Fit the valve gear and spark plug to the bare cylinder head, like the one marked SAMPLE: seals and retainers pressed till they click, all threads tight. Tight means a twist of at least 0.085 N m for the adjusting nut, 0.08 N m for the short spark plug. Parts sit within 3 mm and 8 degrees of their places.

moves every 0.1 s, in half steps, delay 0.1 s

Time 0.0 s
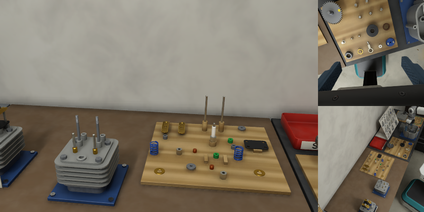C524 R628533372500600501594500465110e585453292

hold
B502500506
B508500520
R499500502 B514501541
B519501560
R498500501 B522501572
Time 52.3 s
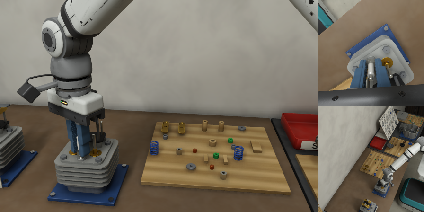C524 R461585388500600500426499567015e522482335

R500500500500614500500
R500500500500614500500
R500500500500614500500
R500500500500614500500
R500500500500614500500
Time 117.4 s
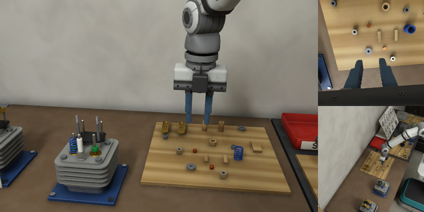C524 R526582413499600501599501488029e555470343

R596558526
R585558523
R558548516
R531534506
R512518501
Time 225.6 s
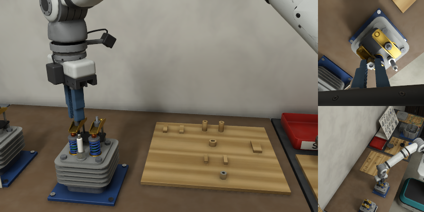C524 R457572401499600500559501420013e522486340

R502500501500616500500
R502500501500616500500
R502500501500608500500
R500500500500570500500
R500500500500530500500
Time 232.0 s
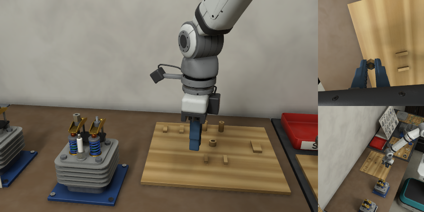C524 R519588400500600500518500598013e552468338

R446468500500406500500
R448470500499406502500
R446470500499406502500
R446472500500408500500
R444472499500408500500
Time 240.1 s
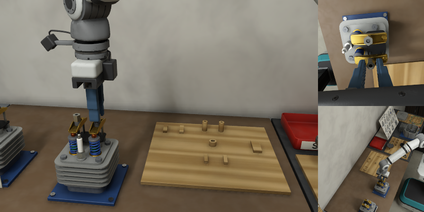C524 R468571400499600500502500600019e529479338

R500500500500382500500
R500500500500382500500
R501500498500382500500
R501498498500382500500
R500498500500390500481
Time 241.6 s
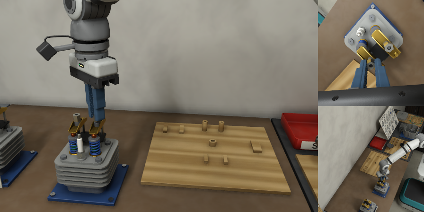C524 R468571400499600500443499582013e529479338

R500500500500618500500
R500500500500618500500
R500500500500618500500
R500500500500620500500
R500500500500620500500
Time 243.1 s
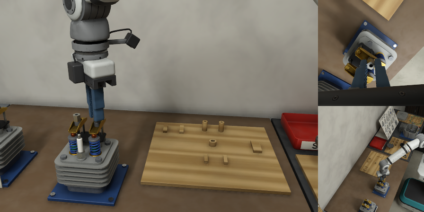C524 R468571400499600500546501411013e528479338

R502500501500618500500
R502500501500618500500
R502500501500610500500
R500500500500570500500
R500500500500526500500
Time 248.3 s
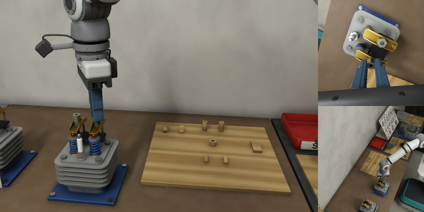C524 R468572400499600500473500596013e529479338

R500500500500618500500
R500500500500618500500
R500500500500618500500
R500500500500618500500
R499500502500618500500
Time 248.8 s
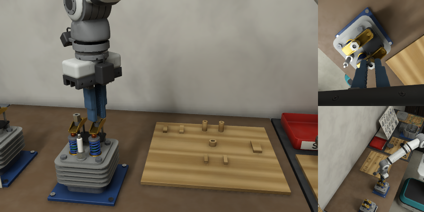C524 R468572400499600500573500569013e529479338

R499500502500620500500
R499500502500620500500
R499500502500618500500
R501500502500618500500
R501500502500618500500
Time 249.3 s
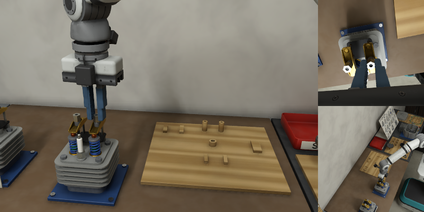C524 R468572400499600500594501467013e529479338

R502500501500618500500
R502500501500618500500
R502500501500618500500
R502500501500618500500
R502500501500620500500
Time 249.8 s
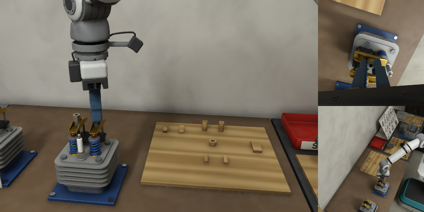C524 R468572400499600501515501401013e529479338

R502500501500612500500
R502500501500570500500
hold
R502500501500504500500
hold
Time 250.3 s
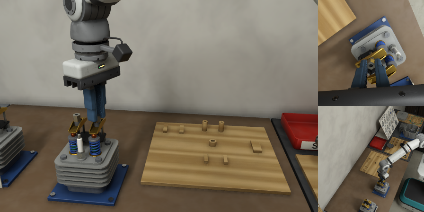C524 R468572400499600501443500418013e529479338

hold
R502500501500498500510
R502500501500498500506
hold
hold
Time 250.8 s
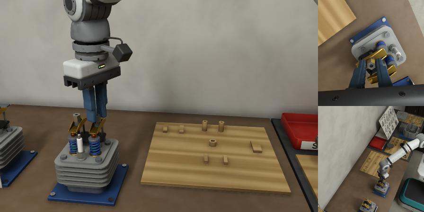C524 R468572400499600501443500418020e529479338

R499500498500492500500
R501500498500452500500
R500500500500408500500
R500498500500386500500
R500500500500382500500
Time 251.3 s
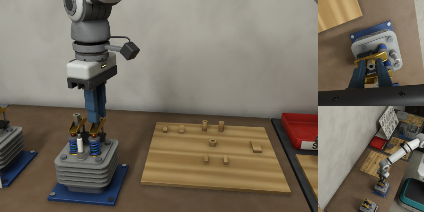C524 R468572400499600501474500403019e529479338

R500500500500382500500
R500500500500382500500
R500500500500382500500
R500500500500382500500
R500498500500382500500
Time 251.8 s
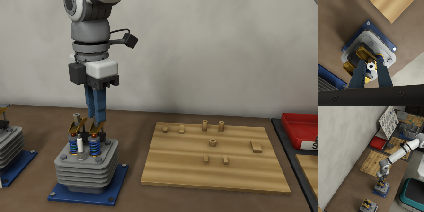C524 R468572400499600501573501432019e529479338

R500498500501382498500
R500500500500382500500
R501500498500382500500
R500500500500382500500
R500498500500380500500
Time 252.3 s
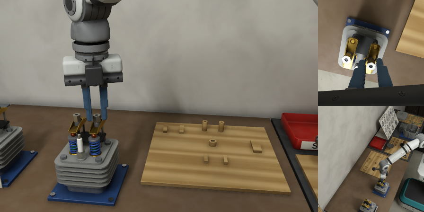C524 R468572400499600500594501534019e529479338

R500500500500380500500
R500500500500382500500
R501500498500382500500
R500500500500382500500
R500500500500382500500
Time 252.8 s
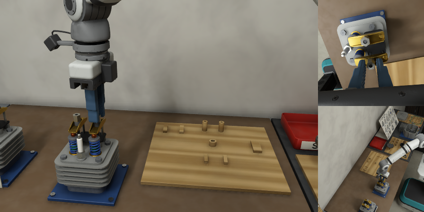C524 R468572400499600500513500599019e528479338

R500500500500382500500
R500498500500382500500
R500498500502382501500
R500500500502382501500
R501500498500390500481
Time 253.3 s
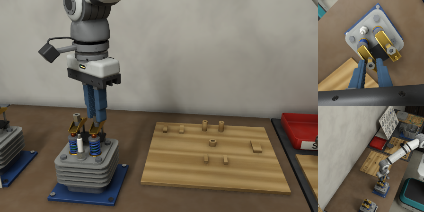C524 R468572400499600500418499558019e528479338

R500500500500430500500
R500500500500474500500
hold
hold
hold
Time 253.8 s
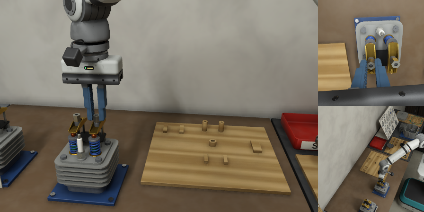C524 R468572400499600501400499508013e528479338

R500500500500508500500
R500500500500548500500
R500500500500592500500
R500500500500614500500
R500500500500618500500
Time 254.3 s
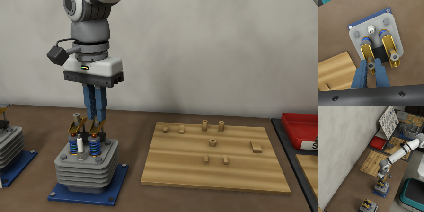C524 R468572400499600501414499551013e528479338

R500500500500618500500
R500500500500618500500
R500500500500618500500
R500500500500618500500
R500500500500618500500
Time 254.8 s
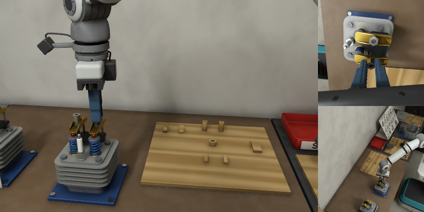C524 R468572400500600500505500600013e528479338

R500500500500618500500
R500500500500618500500
R500500500500618500500
R500500500500618500500
R500500500500618500500
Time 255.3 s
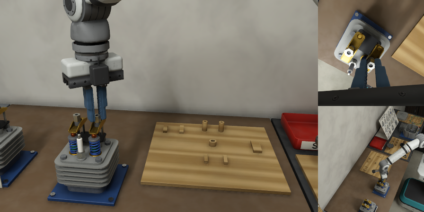C524 R468572400499600500591500542013e528479338

R500500500500618500500
R500500500500618500500
R500500500500618500500
R502500501500618500500
R502500501500618500500
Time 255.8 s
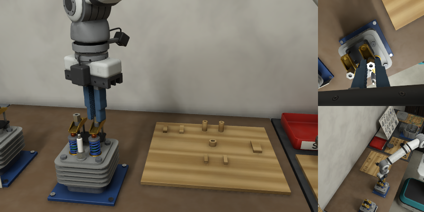C524 R468572400499600500579501439013e528479338

R502500501500618500500
R502500501500618500500
R502500501501618498500
R502500501501620498500
R502500501500612500500
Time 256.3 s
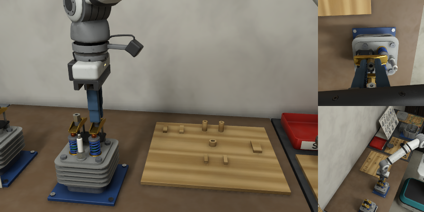C524 R468572400499600500483500402013e528479338

R502500501500570500500
hold
R502500501500504500500
hold
hold
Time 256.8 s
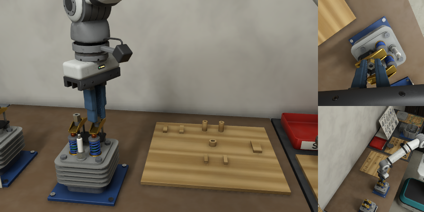C524 R468572400499600501443500418013e528479338

R502500501500498500510
R502500501500498500506
hold
hold
R499498498500492500500
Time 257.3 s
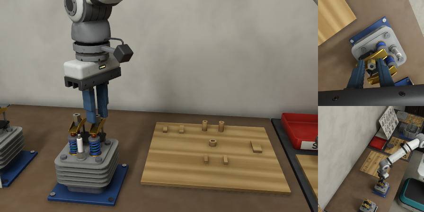C524 R468572400499600500444500417019e529479338

R498498499500452500500
R500500500500408500500
R500500500500386500500
R500500500500382500500
R500498500500382500500
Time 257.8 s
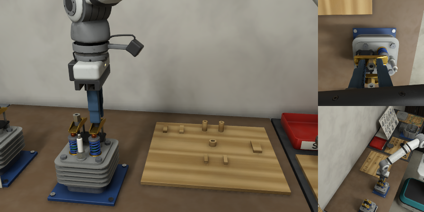C524 R468572400499600500507500400019e528479338

R500500500500382500500
R500500500500382500500
R501500498500382500500
R501500498500382500500
R500498500500382500500
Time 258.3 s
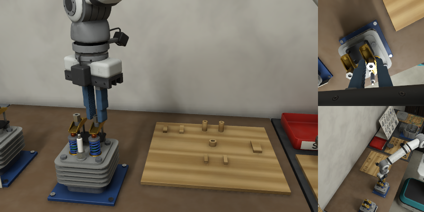C524 R468572400499600500592501460019e528479338

R500500500500382500500
R500500500500380500500
R500500500500380500500
R500498500500382500500
R500500500500382500500
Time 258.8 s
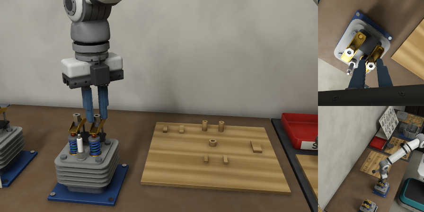C524 R468572400499600500578500563019e528479338

R500500500500382500500
R500500500500382500500
R500500500500382500500
R500500500500382500500
R500498500500382500500
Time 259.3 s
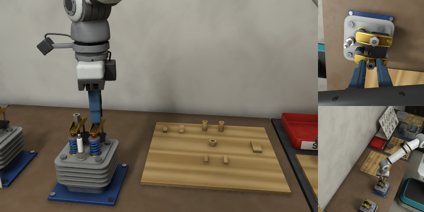C524 R468572400499600500480500598019e528479338

R500498500502382501500
R501500498502382501500
R501500498500382500500
R500500500500390500481
R500500500500430500500
